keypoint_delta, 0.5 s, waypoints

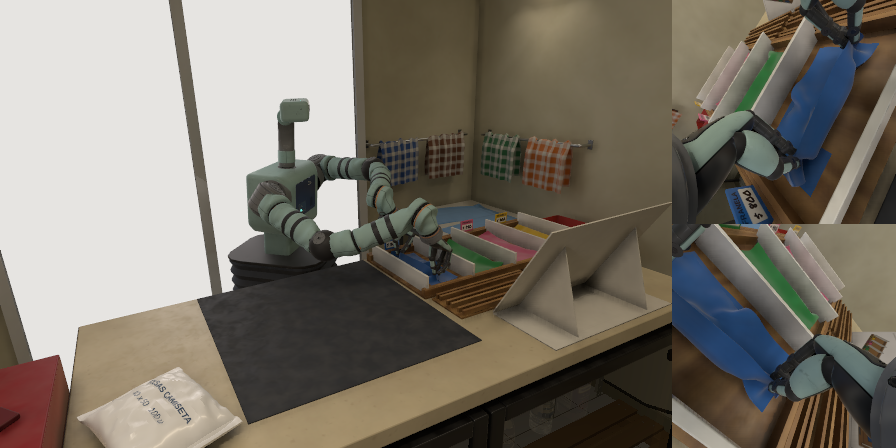R 273 554 1224, -13 99 -7, 89 14 43, 0, tips 12 29 105, 18 39 104, 3 36 104. L 189 554 1383, -16 99 -2, -98 -16 -11, 0, tips 13 -28 104, 18 -38 104, 3 -36 105. Base. Camera 589, -2 31 95, 100 5 0

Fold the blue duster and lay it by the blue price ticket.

R494507496491499497499501500t503521492i498488494m501495497 L495508498491497497500500499t502481493i497512494m502504497 B500500500
